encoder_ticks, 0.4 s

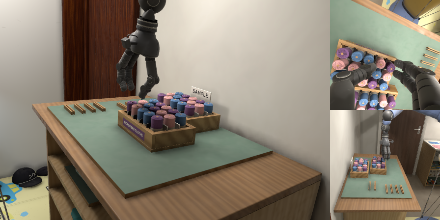R joints 105 34 -113 117 -65 12 49, 638 -83 157, -11 14 -98, -54 82 17, 44, tips 0 -34 176, 15 33 178, -15 32 178. Torso joints 717. Base. Camera 479 -918 339, 29 92 -28, 96 -28 8
3244,2433,768,3378,1308,2184,2603,44,0,-34,176,15,33,178,-15,32,178,717,0,0,2048

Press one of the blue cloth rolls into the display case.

3222,2492,775,3401,1328,2134,2780,44,0,-34,176,15,33,178,-15,32,177,717,0,0,2049
